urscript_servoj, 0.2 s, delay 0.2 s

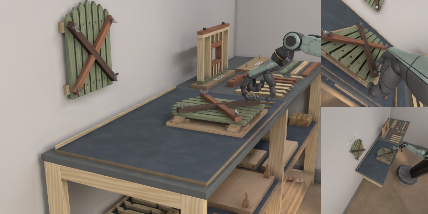R joints 35 -3 102 10 -62 -17, 494 -230 84, 0 0 -100, 94 -34 0, 41, tips 19 16 140, 19 99 142, 8 53 89, -13 48 79. Torso joints 837. Base. Camera 725 1496 580, 9 -95 -29, -100 -8 -2
servoj([0.6148, -0.0599, 1.7718, 0.1790, -1.0854, -0.3000])
rq_move(165)
set_thumb([0.019, 0.016, 0.140])
set_index([0.019, 0.099, 0.142])
set_middle([0.008, 0.053, 0.089])
set_ring([-0.013, 0.048, 0.079])
set_torso([0.837])
set_base([0.000, 0.000, 0.0000])

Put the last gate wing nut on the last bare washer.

servoj([0.6092, -0.0910, 1.8174, 0.1751, -1.1015, -0.2925])
rq_move(170)
set_index([0.020, 0.094, 0.141])
set_base([0.000, 0.000, -0.0003])
